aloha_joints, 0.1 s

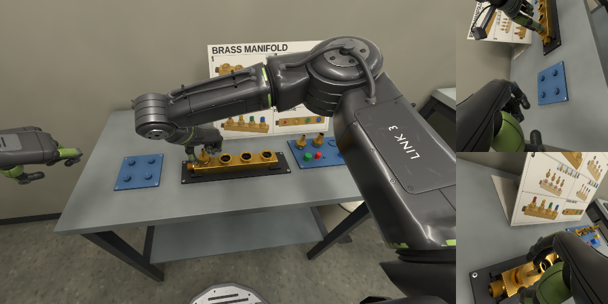R joints 105 0 -104 92 80 -103 136, 460 17 952, 0 0 -100, 67 -75 0, 43, tips 14 18 124, 24 75 125, 6 76 126, -10 41 64, -22 39 58. L joints 48 95 -34 128 100 -57 -31, 389 327 1022, 32 19 -93, -50 86 0, 22, tips 17 -21 106, 17 -73 107, 6 -43 74, -10 -40 66, -21 -39 60. Torso joints 379. Base. Head -7 47. Camera 101 -7 1347, 67 -8 -74, -12 -99 0
[0.839, 1.664, -0.596, 2.237, 1.738, -0.991, -0.546, 0.23, 0.017, -0.021, 0.106, 0.017, -0.073, 0.107, 0.006, -0.043, 0.074, -0.010, -0.040, 0.066, -0.021, -0.039, 0.060, 1.839, 0.006, -1.824, 1.604, 1.398, -1.790, 2.379, 0.44, 0.014, 0.018, 0.124, 0.024, 0.075, 0.125, 0.006, 0.076, 0.126, -0.010, 0.041, 0.064, -0.022, 0.039, 0.058, 0.379, 0.000, 0.000, 0.000, -0.122, 0.825]

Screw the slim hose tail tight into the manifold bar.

[0.839, 1.662, -0.596, 2.236, 1.737, -0.993, -0.545, 0.23, 0.017, -0.021, 0.106, 0.017, -0.073, 0.107, 0.006, -0.043, 0.074, -0.010, -0.040, 0.066, -0.021, -0.039, 0.060, 1.863, 0.129, -1.833, 1.801, 1.238, -1.596, 2.078, 0.45, 0.015, 0.018, 0.124, 0.024, 0.075, 0.125, 0.006, 0.076, 0.126, -0.010, 0.041, 0.065, -0.022, 0.039, 0.058, 0.379, 0.000, 0.000, 0.000, -0.123, 0.825]
